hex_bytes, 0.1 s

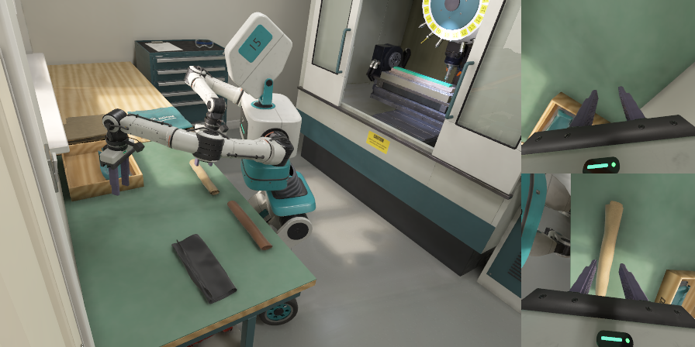R -182 761 1332, -18 98 -11, -85 -21 -48, 53. L -431 715 1038, -8 100 6, -23 4 -97, 50. Base. Camera 837, 4 51 86, 100 -8 0

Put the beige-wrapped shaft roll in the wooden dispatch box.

8027F680980080080095A8008008008008008009C9800800800
